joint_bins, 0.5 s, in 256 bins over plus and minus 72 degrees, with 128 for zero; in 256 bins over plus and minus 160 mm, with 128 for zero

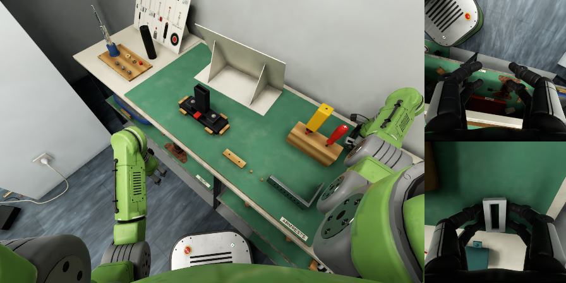R joints 51 40 21 27 34 -107 22, 445 -644 27, 0 1 -100, 78 -62 0, 47, tips 18 -32 146, 18 32 146, -18 32 146, -18 -32 147. L joints 0 -18 31 97 124 143 0, 402 196 12, 0 0 -100, 55 83 0, 46, tips 18 31 147, 18 -31 147, -18 -31 147, -18 31 146. Torso joints 678. Base. Camera 99 -9 749, 50 -5 -86, -10 -99 0

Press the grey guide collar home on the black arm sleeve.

128 128 128 128 128 128 128 60 128 134 128 128 122 128 128 123 128 128 134 128 128 128 128 128 128 128 128 93 128 128 128 128 128 128 128 128 128 128 128 128 128 128 128 128
